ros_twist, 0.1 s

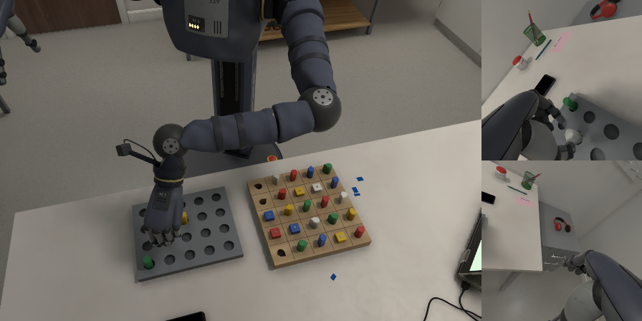R 475 -294 1062, 0 0 -100, 100 0 0, 96, tips 15 -12 123, 21 106 124, 4 106 125, -13 107 122, -28 104 102. L 640 77 805, -1 0 -100, -100 -10 1, 19, tips 15 -23 124, 15 -71 125, 6 -44 74, -10 -40 66, -22 -39 59. Camera 944 346 1526, -60 -18 -78, -30 96 1

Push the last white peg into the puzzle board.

right_twist: {linear: {x: 0.000, y: 0.000, z: 0.000}, angular: {x: 0.00, y: 0.00, z: 0.00}}
right_gripper: {position: 0.096}
right_thumb: {thumb_x: 0.000, thumb_y: 0.000, thumb_z: 0.000}
right_index: {index_x: 0.000, index_y: 0.000, index_z: 0.000}
right_middle: {middle_x: 0.000, middle_y: 0.000, middle_z: 0.000}
right_ring: {ring_x: 0.000, ring_y: 0.000, ring_z: 0.000}
right_little: {little_x: 0.000, little_y: 0.000, little_z: 0.000}
left_twist: {linear: {x: 0.008, y: -0.002, z: -0.003}, angular: {x: 0.00, y: 0.00, z: 0.00}}
left_gripper: {position: 0.019}
left_thumb: {thumb_x: 0.000, thumb_y: 0.000, thumb_z: 0.000}
left_index: {index_x: 0.000, index_y: 0.000, index_z: 0.000}
left_middle: {middle_x: 0.000, middle_y: 0.000, middle_z: 0.000}
left_ring: {ring_x: 0.000, ring_y: 0.000, ring_z: 0.000}
left_little: {little_x: 0.000, little_y: 0.000, little_z: 0.000}
